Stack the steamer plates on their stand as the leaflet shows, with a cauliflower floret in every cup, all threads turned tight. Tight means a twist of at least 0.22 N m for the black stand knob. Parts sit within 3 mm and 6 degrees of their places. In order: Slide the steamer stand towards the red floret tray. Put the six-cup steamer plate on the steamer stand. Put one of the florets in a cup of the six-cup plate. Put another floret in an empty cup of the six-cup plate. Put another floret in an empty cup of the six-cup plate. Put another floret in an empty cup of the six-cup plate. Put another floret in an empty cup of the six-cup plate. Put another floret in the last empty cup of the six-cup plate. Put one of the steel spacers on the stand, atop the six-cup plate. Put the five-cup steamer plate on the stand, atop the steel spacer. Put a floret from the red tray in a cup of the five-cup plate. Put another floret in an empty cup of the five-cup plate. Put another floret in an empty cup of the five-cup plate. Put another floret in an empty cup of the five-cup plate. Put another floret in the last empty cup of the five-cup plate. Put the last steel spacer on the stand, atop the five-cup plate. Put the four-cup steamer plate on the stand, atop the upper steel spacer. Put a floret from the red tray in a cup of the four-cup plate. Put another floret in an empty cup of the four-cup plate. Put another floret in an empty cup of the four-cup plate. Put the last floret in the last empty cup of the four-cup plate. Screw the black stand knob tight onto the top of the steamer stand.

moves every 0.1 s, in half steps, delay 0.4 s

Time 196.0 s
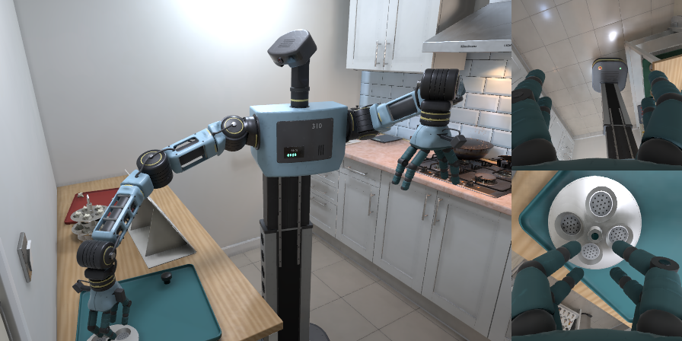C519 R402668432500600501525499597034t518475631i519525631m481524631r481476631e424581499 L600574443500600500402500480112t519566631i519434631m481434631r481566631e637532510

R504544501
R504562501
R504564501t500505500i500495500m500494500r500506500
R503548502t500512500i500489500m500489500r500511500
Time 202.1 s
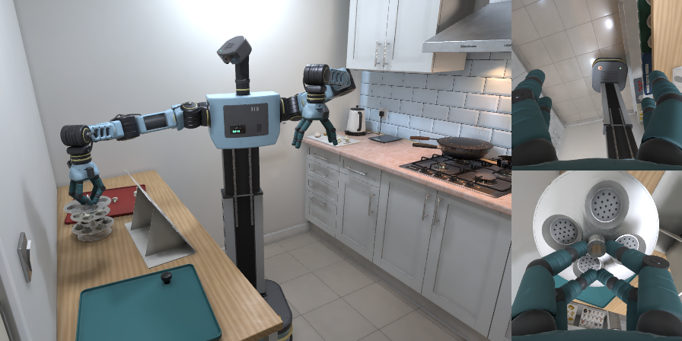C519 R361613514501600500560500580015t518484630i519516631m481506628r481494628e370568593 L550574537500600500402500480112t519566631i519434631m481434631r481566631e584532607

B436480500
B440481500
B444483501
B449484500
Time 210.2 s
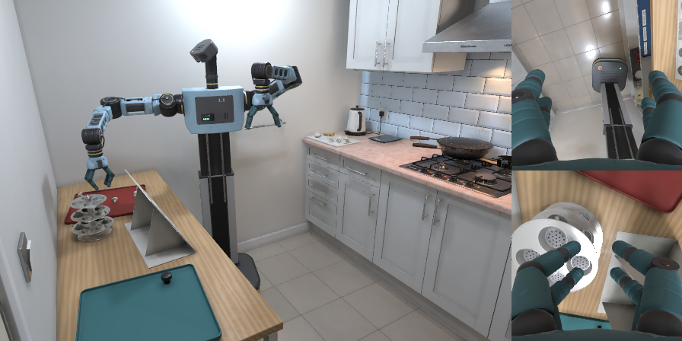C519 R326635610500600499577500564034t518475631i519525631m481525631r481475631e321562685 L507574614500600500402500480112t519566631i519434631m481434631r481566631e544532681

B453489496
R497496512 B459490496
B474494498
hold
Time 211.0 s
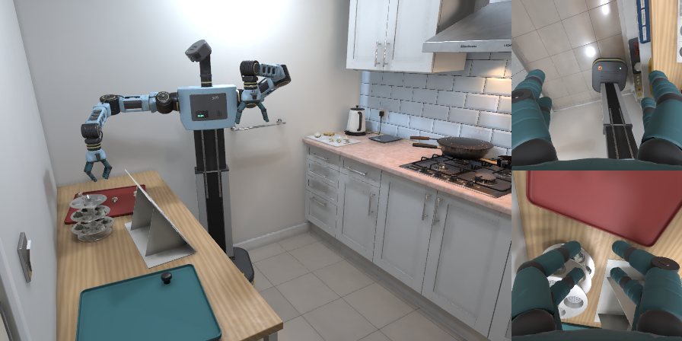C519 R314635635501600498577500563034t518475631i519525631m481525631r481475631e311562707 L495572637501600499402500481112t519566631i519434631m481434631r481566631e533532700

hold
hold
hold
hold
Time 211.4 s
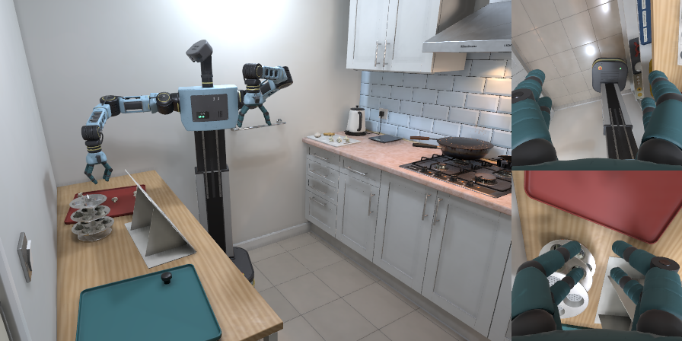C519 R317636630500600500577500563034t518475631i519525631m481525631r481475631e311562706 L498575632500600501402500481112t519566631i519434631m481434631r481566631e534532700

hold
hold
hold
hold
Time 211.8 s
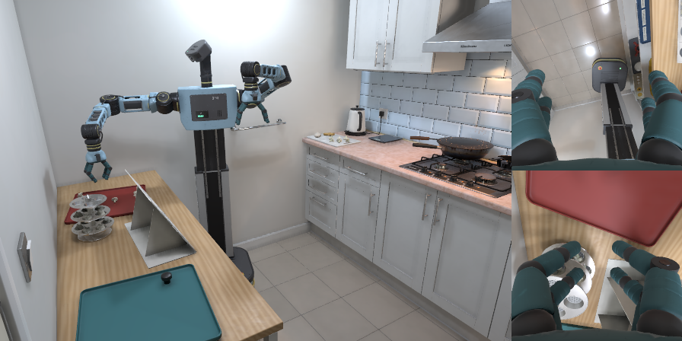C519 R315635633500600499577500563034t518475631i519525631m481525631r481475631e311562707 L496573635500600500402500481112t519566631i519434631m481434631r481566631e533532700

R506508521500502500500
R512520537500506500500
R521536569500512500500
R528550598500518500500
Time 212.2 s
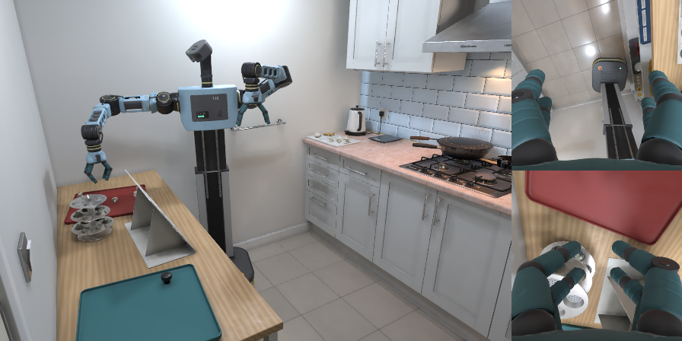C519 R316636632500600499577500563034t518475631i519525631m481525631r481475631e311562707 L497574634500600500402500481112t519566631i519434631m481434631r481566631e534532700

R535562624500522500500
R540570639501524498500
R541574645501526498500
R541576645501526498500
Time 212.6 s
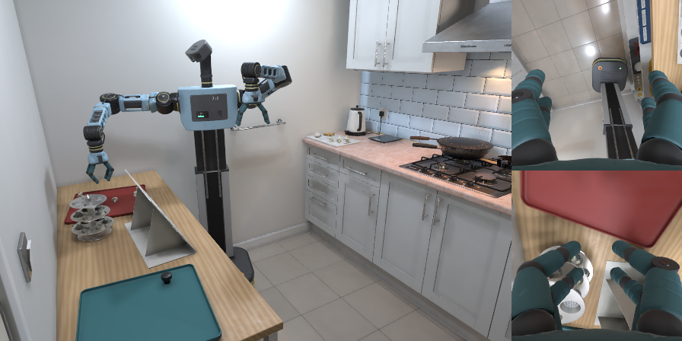C519 R317638636500600499579500562034t518475631i519525631m481525631r481475631e311559709 L497574634500600500402500481112t519566631i519434631m481434631r481566631e534532700

R541578645501526498500e506468528
R541576645501526498500e504478522
R540572642501524498500
R539566634501522498500
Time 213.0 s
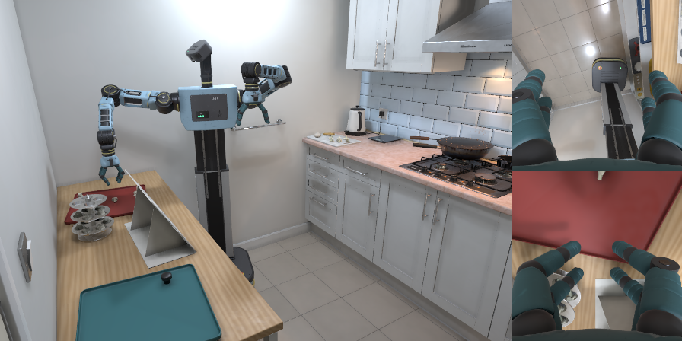C519 R322649655499600499586501552034t518475631i519525631m481525631r481475631e311550718 L497574634500600500402500481112t519566631i519434631m481434631r481566631e534532700

R533554609501518498500
R527540583501514498500
R517524550
hold
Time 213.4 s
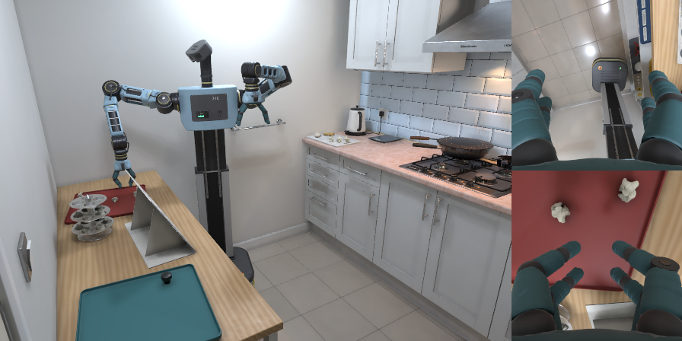C519 R328661677499600499592501539034t518475631i519525631m481525631r481475631e311546722 L497574634500600500402500481112t519566631i519434631m481434631r481566631e533532700

hold
hold
hold
hold
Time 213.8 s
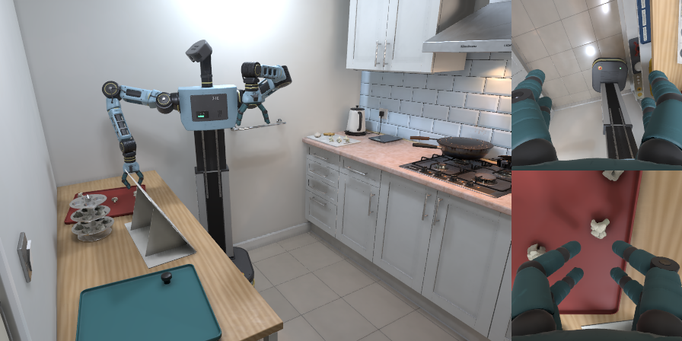C519 R332669691500600499595500531034t518475631i519525631m481525631r481475631e311546722 L497574634500600500402500481112t519566631i519434631m481434631r481566631e533532700

hold
hold
R500500500
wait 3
R500522500500504500500
R499544497500506500500
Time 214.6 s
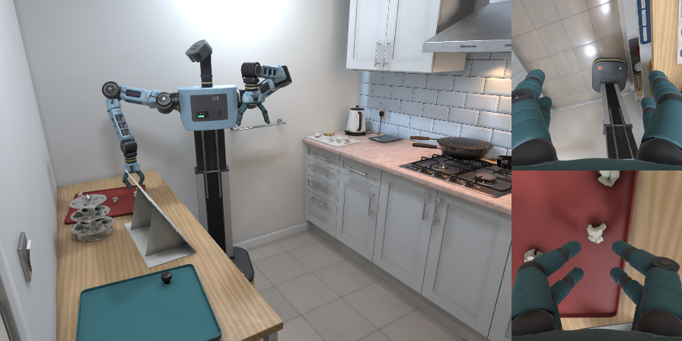C519 R332669692500600500595500531034t518475631i519525631m481525631r481475631e311547722 L497574634500600500402500481112t519566631i519434631m481434631r481566631e533532700

R499562497
R501562498t500505500i500495500m500494500r500505500
R502546501t500502500i500499500m500498500r500502500
Rt500504499i500494499m500493498r500507498
Rt500504500i500496500m500495500r500505500
